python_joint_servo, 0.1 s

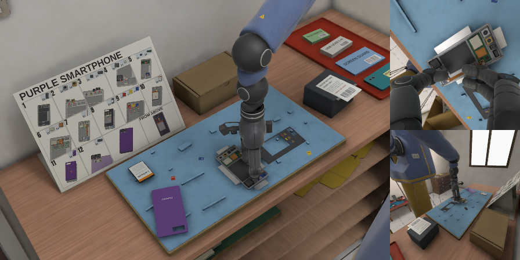R joints 101 21 -120 121 -60 -1 -133, 572 -20 39, -4 4 -100, 75 -66 -6, 27, tips 0 -24 158, 15 23 160, -15 27 162. Torso joints 704. Camera -46 645 1034, 58 -45 -68, -67 -74 -8
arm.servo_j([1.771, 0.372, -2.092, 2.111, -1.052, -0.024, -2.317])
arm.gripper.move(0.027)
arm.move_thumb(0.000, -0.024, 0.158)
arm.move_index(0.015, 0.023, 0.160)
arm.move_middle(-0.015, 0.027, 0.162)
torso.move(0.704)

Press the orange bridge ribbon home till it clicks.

arm.servo_j([1.765, 0.374, -2.084, 2.108, -1.057, -0.028, -2.242])
arm.gripper.move(0.011)
arm.move_thumb(0.000, -0.024, 0.159)
arm.move_middle(-0.015, 0.016, 0.158)
